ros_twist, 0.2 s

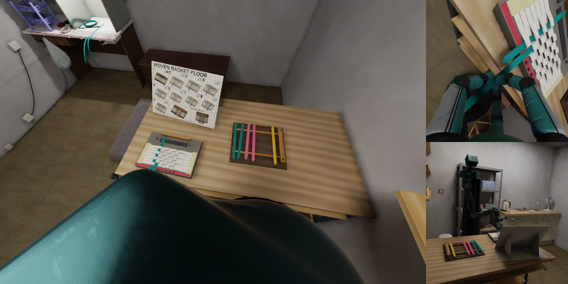R 14 421 42, 43 27 -86, 82 -51 25, 8, tips 0 -15 152, 5 3 148, -13 8 152. Base. Head 44 58. Camera 79 48 766, 38 37 -85, 70 -71 0

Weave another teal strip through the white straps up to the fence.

twist: {linear: {x: 0.061, y: 0.036, z: -0.001}, angular: {x: 0.02, y: -0.02, z: 0.00}}
gripper: {position: 0.000}
thumb: {thumb_x: 0.000, thumb_y: 0.000, thumb_z: 0.000}
index: {index_x: 0.000, index_y: 0.000, index_z: 0.000}
middle: {middle_x: 0.000, middle_y: 0.000, middle_z: 0.000}
cmd_vel: {linear: {x: 0.000, y: 0.000}, angular: {z: 0.00}}
head: {pan: 0.00, tilt: 0.00}
